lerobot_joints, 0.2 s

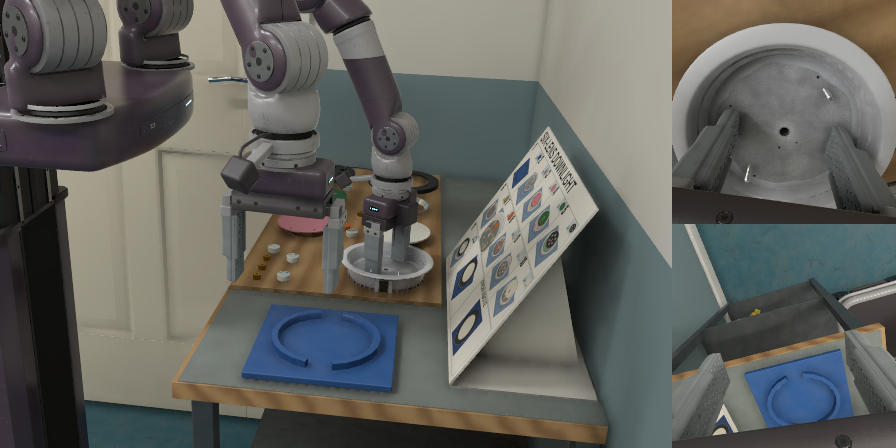R joints 34 25 29 88 0 37 -118, 401 -418 221, 0 0 -100, -99 11 0, 94. L joints -17 62 24 67 0 27 -14, 497 54 36, 0 0 -100, 51 86 0, 70. Torso joints 808. Base. Camera 527 -1125 553, -9 93 -36, 99 11 4
{"right_j1.pos": 33.9, "right_j2.pos": 25.1, "right_j3.pos": 29.2, "right_j4.pos": 88.4, "right_j5.pos": -0.1, "right_j6.pos": 37.1, "right_j7.pos": -117.7, "right_grip.pos": 100, "left_j1.pos": -17.0, "left_j2.pos": 61.7, "left_j3.pos": 23.6, "left_j4.pos": 67.4, "left_j5.pos": 0.2, "left_j6.pos": 27.3, "left_j7.pos": -13.9, "left_grip.pos": 75, "t1.pos": 808.4, "forward.pos": 0.0, "left.pos": 0.0, "turn_left.pos": 0.0}

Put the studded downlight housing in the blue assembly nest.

{"right_j1.pos": 33.9, "right_j2.pos": 25.1, "right_j3.pos": 29.2, "right_j4.pos": 88.4, "right_j5.pos": -0.1, "right_j6.pos": 37.1, "right_j7.pos": -117.7, "right_grip.pos": 100, "left_j1.pos": -17.0, "left_j2.pos": 61.0, "left_j3.pos": 23.7, "left_j4.pos": 67.9, "left_j5.pos": 0.1, "left_j6.pos": 27.5, "left_j7.pos": -13.7, "left_grip.pos": 77, "t1.pos": 808.4, "forward.pos": 0.0, "left.pos": 0.0, "turn_left.pos": 0.0}
